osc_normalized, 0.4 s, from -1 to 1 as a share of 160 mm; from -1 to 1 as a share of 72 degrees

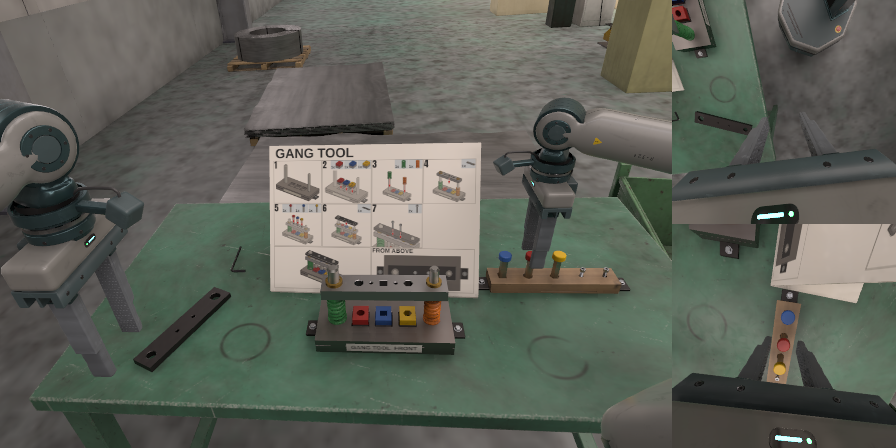R 632 -318 940, 0 0 -100, 94 -34 0, 47. L 486 378 1088, 0 1 -100, -94 34 0, 57. Base. Camera 45 193 1485, 82 -18 -54, -26 -96 -7

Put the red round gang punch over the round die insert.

[0.000, 0.000, 0.000, 0.000, 0.000, 0.000, 1.00, 0.000, 0.000, 0.000, 0.000, 0.000, 0.000, 0.10, 0.000, 0.000, 0.000]
